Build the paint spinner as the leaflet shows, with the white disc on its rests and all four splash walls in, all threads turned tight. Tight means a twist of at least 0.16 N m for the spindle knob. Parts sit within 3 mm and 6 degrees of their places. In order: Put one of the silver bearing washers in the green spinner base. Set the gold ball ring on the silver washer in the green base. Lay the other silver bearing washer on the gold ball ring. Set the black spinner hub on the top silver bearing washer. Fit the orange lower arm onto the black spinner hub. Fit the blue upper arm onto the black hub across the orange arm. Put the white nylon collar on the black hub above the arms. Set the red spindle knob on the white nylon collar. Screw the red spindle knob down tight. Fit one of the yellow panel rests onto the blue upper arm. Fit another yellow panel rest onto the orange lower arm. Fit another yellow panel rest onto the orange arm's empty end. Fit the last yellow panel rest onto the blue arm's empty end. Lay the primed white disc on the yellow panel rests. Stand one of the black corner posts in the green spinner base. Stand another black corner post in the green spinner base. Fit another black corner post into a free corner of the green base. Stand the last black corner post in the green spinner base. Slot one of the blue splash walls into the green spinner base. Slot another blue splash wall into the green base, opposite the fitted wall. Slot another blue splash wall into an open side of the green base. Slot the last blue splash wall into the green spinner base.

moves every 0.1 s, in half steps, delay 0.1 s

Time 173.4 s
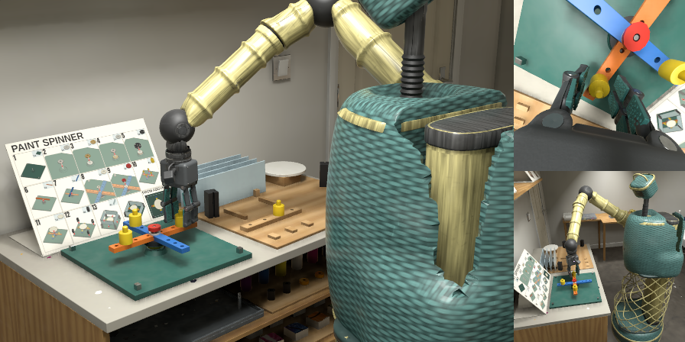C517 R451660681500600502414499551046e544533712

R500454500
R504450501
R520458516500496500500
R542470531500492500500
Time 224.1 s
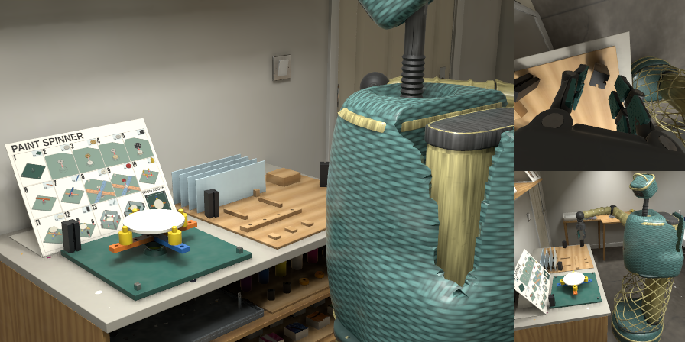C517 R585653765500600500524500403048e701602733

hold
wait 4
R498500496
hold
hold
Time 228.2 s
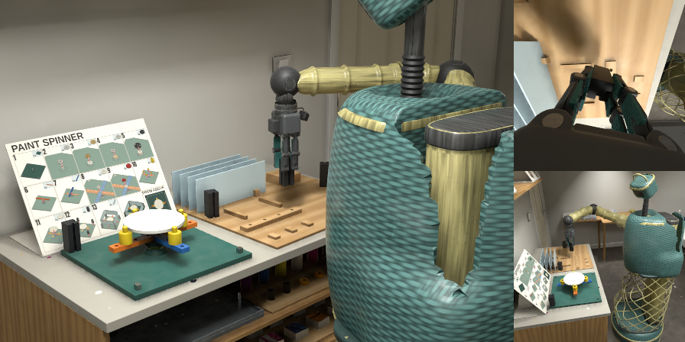C517 R517645745500600500543500410031e640590761

R374488461500486502500e370486506
R373486463502486502500e367488498
R373486463502488502500e370490492
R375488463500488502500
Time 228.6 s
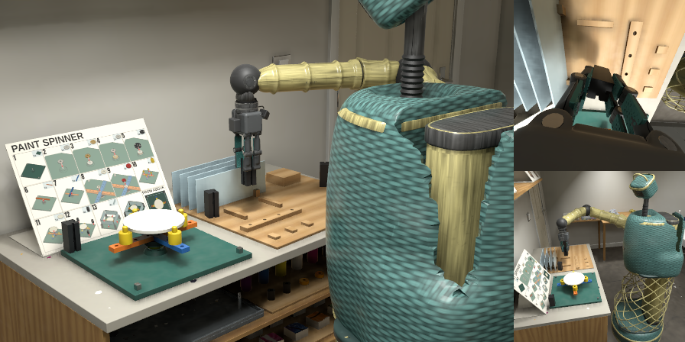C517 R490642737501600500552500414031e611587762

R375490463500488502500
R375494463500486502500
R375506465500486502500e377506467
R383522466500488502500e387518466
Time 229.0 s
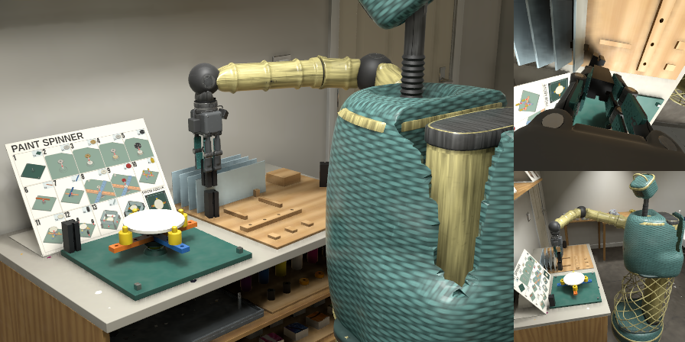C517 R463640728501600500560499420031e583585757

R408544473500490502500e416526472
R438556483502492504500e443530481
R469552494502494504500
R490540499500496502500
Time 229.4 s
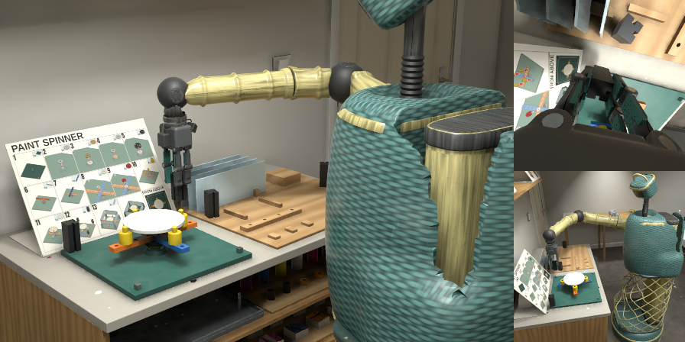C517 R445650723501600500565500424031e563590751

R498520502
hold
hold
hold
hold
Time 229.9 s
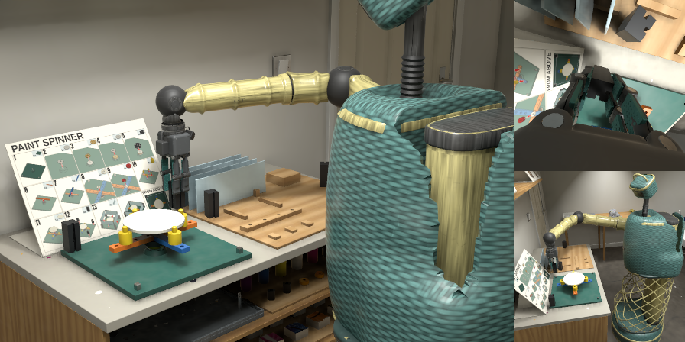C517 R444653723500600500566500425031e562592751

R502500502
hold
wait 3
R498500498
hold
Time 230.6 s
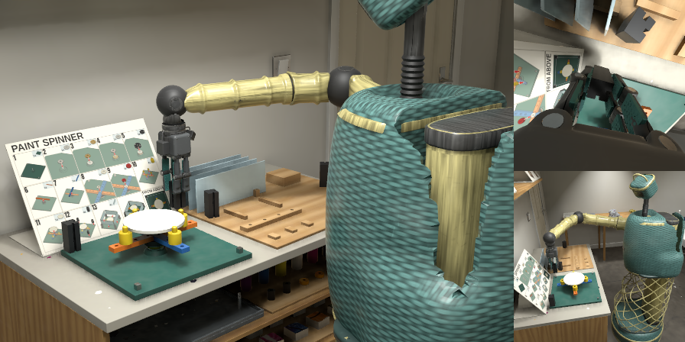C517 R444654723500600500566500425031e562592751

R500498498
hold
hold
hold
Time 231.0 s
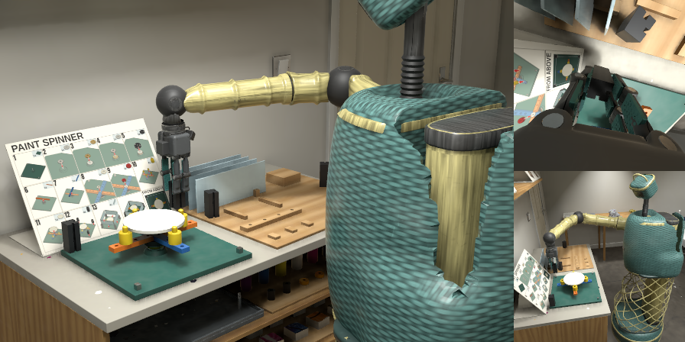C517 R444653723500600500566500425031e562592751

R500500500
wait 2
R487504490
R473512477
R473518475
R480520484
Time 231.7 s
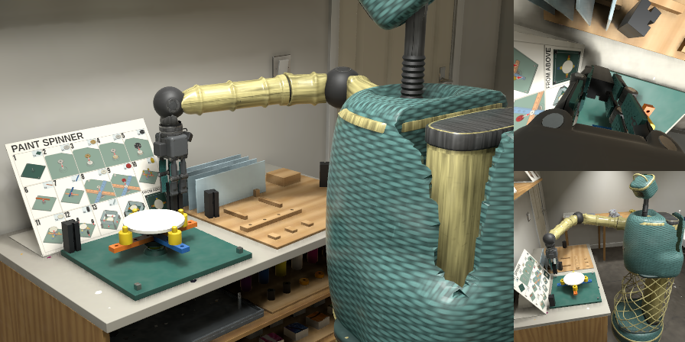C517 R442655721500600500566500425031e559593749

R491518495
R498516498
R500512498
R502510498
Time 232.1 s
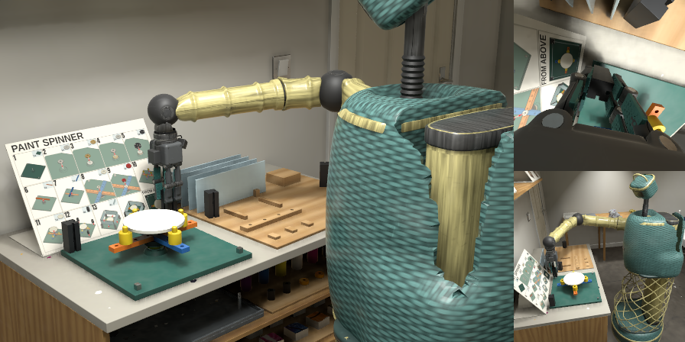C517 R439659719500600500566500425031e556595748

hold
R500504500
hold
hold
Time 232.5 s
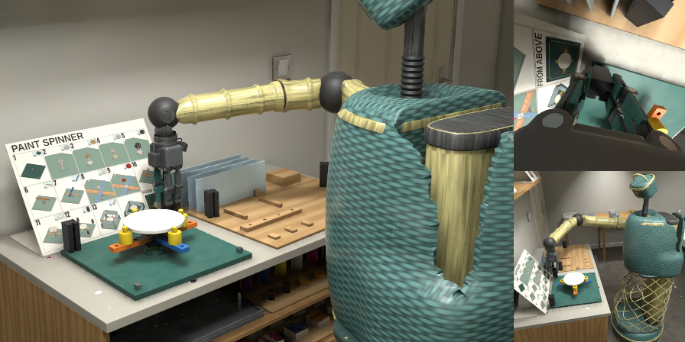C517 R439661719500600500566500425031e556596748

R500506500
R500514500
R500512500
hold
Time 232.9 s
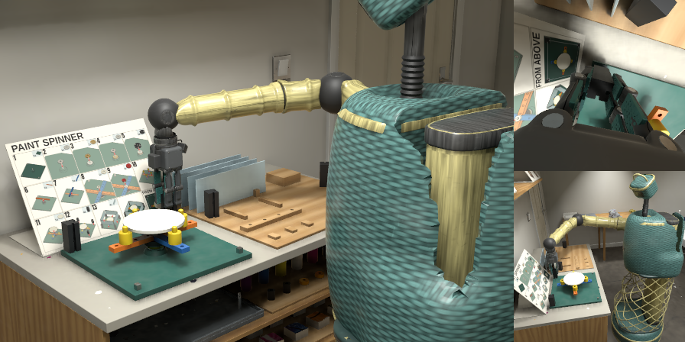C517 R439662719500600500566500425031e556596748

hold
R500502500500500500516
hold
hold
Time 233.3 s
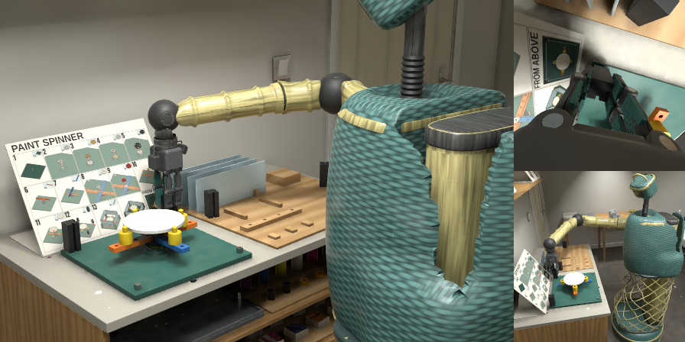C517 R439662719500600500566500425036e556597748

hold
hold
hold
R500486498
R500472498
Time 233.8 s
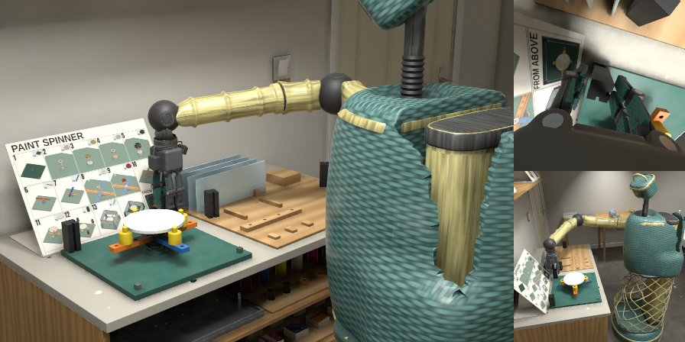C517 R439663719500600500566500425048e556597748

R500460500
R502454502500498500500
R513448510500496500500e517480506
R531448520500494500500e532482514
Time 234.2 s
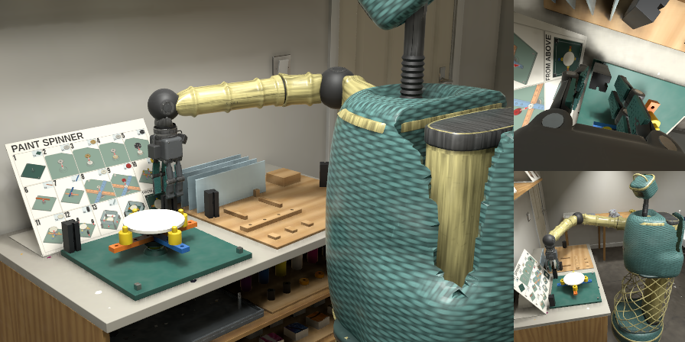C517 R439654719500600500567500426048e556593748

R560456543500490500500e560486527
R584468560500484500500
R600482572500482500500
R604492576500480500500
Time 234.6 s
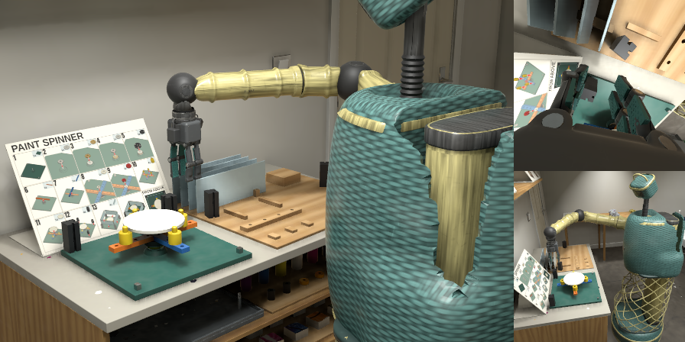C517 R454645729499600500573501432048e569589754

R604500576500480498500
R606504576500480498500e610512527
R606504576500480498500e614516522
R608506577500480498500e613514516
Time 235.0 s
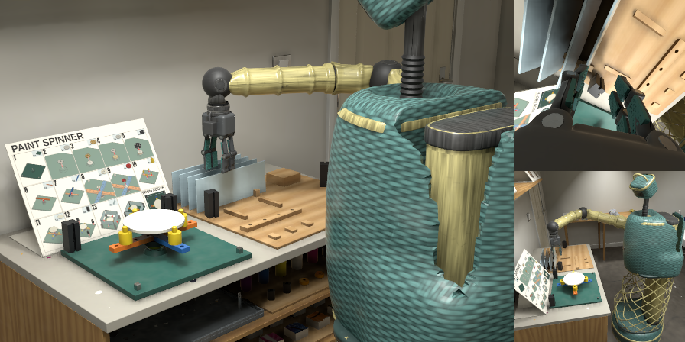C517 R476645746499600500583501444048e593590761

R608504577500480498500e610512511
R606504576500482498500
R604502574500482498500
R602502574500480500500
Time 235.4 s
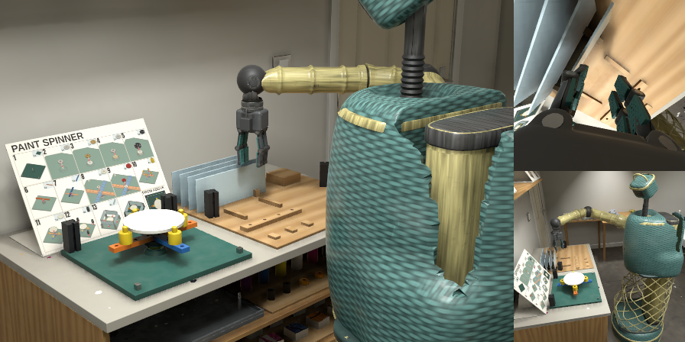C517 R499646763499600500590501456048e617593763

R604502574500480500500e598514492
R604504574500480498500e595514488
R606504576500480498500e589510485
R604502576502480498500e588508481
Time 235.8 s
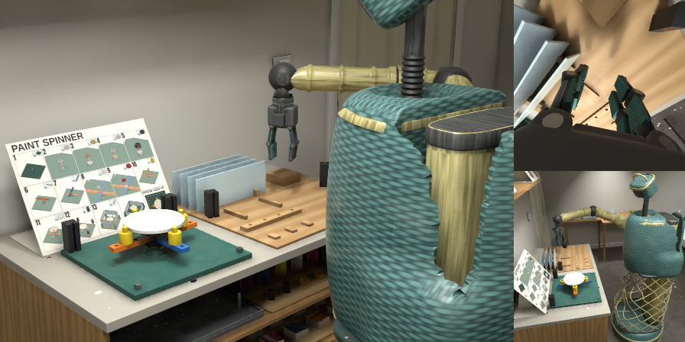C517 R522647779499600500596500471048e639595761

R604506574502482500500e582512480
R600508572500482500500e576512479
R586512564500484498500e558514483
R571518550502486498500
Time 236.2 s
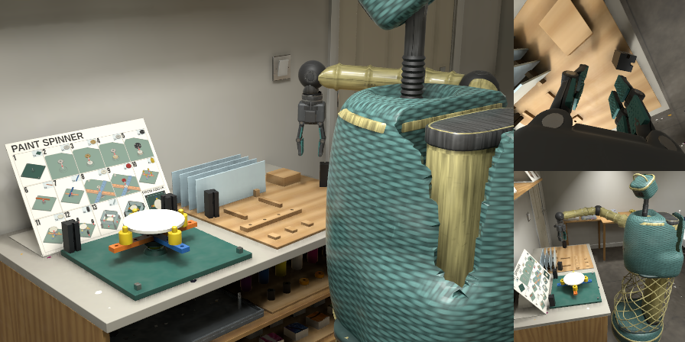C517 R544648795499600499599501484048e657597757

R546520533502490498500
R528520519502494500500
R511512507
hold
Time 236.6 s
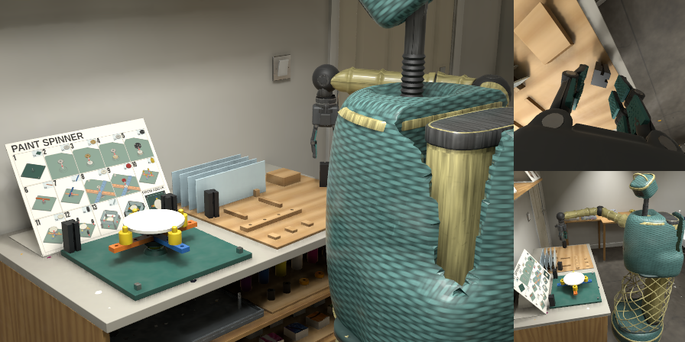C517 R554653802499600500600501491048e665600755

hold
R496498499
hold
hold
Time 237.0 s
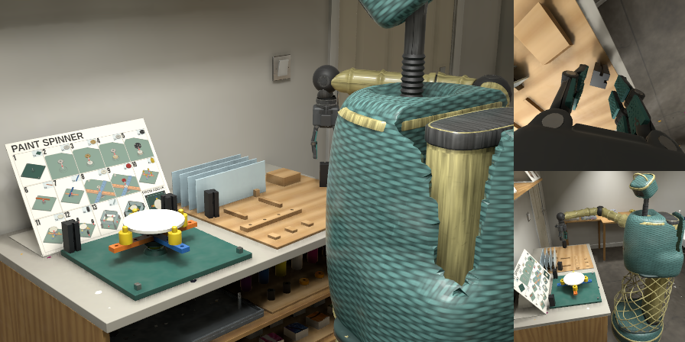C517 R553653802500600500600500491048e665600754

hold
hold
hold
R500498496
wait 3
R500512498500498500500
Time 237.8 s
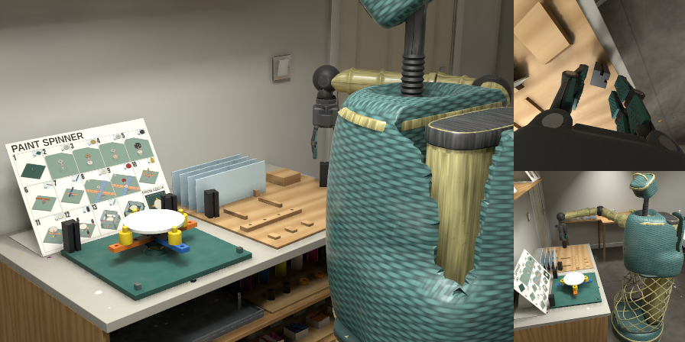C517 R553653801500600500600500491048e665600755

R500526498
R500532498500498498500
R500530500
R498528498
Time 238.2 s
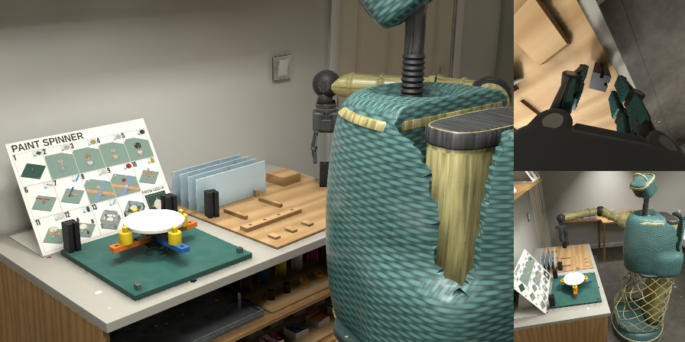C517 R554657801500600500600500492048e665601755

R500528498
R500524498
R500516500
hold
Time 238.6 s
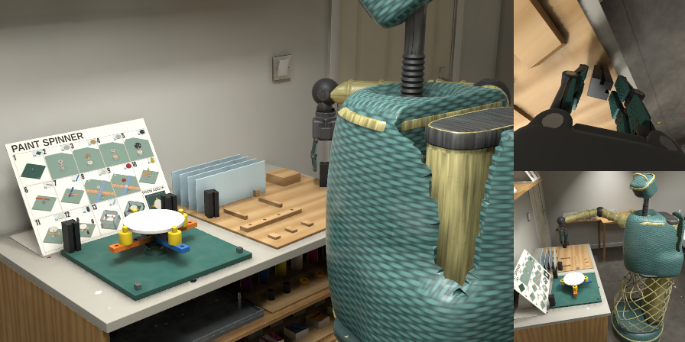C517 R554664801501600500600499492048e665603755

R500500498
R500498498500500502474
hold
hold
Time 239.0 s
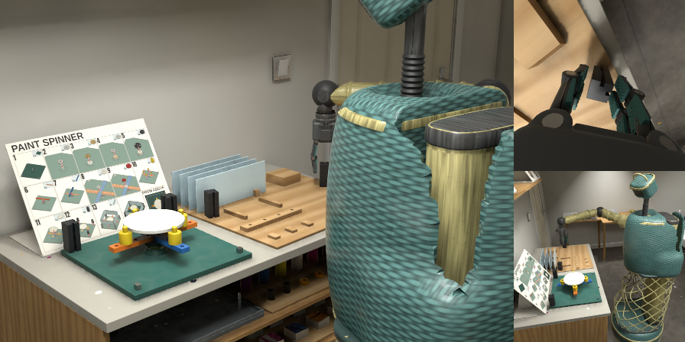C517 R554664801500600500600500492045e665603755

R498500498
hold
hold
hold
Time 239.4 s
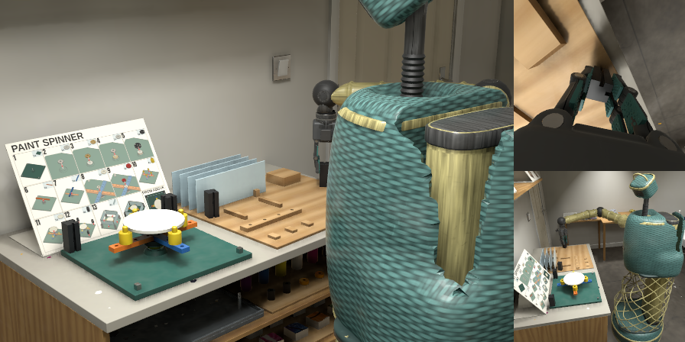C517 R554664801500600500600500492031e665603755

R500488500
R498476496
R490466485500498500500
R478466468500496498500
R461468444500492498500e483492506
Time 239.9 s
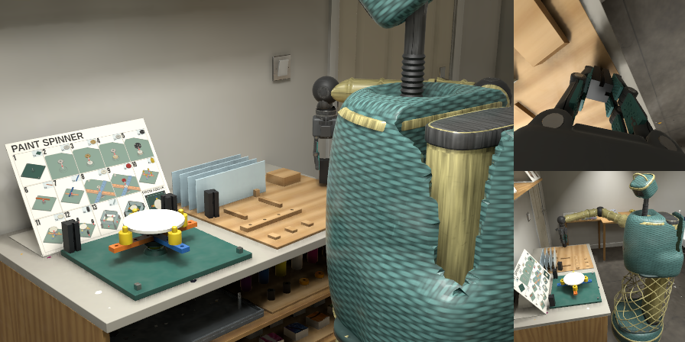C517 R553660800499600500600501493031e665601755

R444470420500490500500e475496509
R431474398500488500500e463490513
R424476386498486500500e448488517
R419480381498486500500e440486517
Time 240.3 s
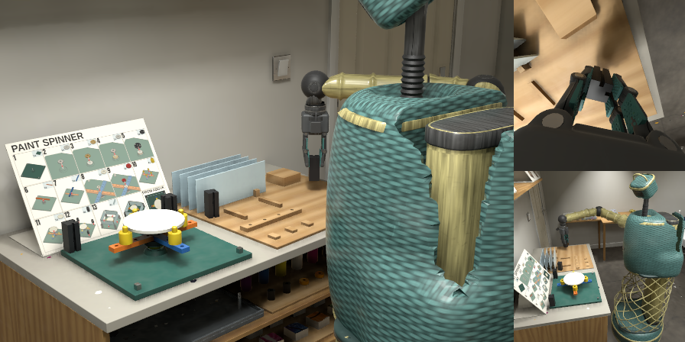C517 R542654784500600501600500500031e659599757

R417482379498486500500e430486519
R416482377498486500500e420484518
R414480378498484500500e409484517
R414480378498484500500e407484515
